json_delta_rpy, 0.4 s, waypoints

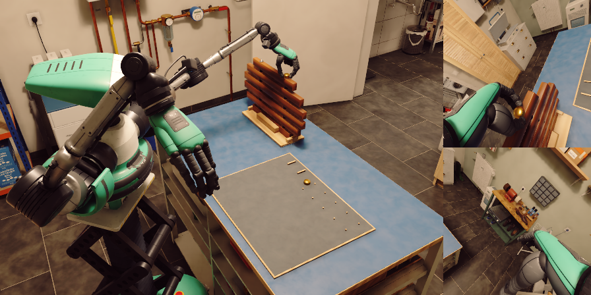R 431 -321 594, 0 0 -100, 88 -48 0, 96, tips 15 -12 123, 21 106 124, 4 106 125, -13 107 122, -28 104 102. L 445 703 318, 0 1 -100, -98 -18 0, 22, tips 15 -28 124, 24 -65 125, 6 -66 125, -10 -43 57, -22 -42 51. Base. Camera 692 -889 1096, -27 77 -58, 95 30 -5

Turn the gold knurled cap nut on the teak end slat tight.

{"right": {"position": {"x": -0.8, "y": 0.5, "z": 0.3}, "rotation": {"roll": 0.1, "pitch": 0.1, "yaw": 0.0}}, "left": {"position": {"x": 0.6, "y": -1.9, "z": 0.0}, "rotation": {"roll": -0.7, "pitch": -0.4, "yaw": 48.9}, "grip": 0.25, "thumb": {"thumb_x": 0.1, "thumb_y": 0.6, "thumb_z": -1.0}, "index": {"index_x": 0.0, "index_y": -1.1, "index_z": 0.0}, "middle": {"middle_x": 0.0, "middle_y": -0.8, "middle_z": 0.2}, "ring": {"ring_x": 0.0, "ring_y": 0.5, "ring_z": 1.0}, "little": {"little_x": 0.5, "little_y": 0.4, "little_z": 0.3}}, "base": {"forward": -0.3, "left": 0.2, "turn_left": 0.0}}
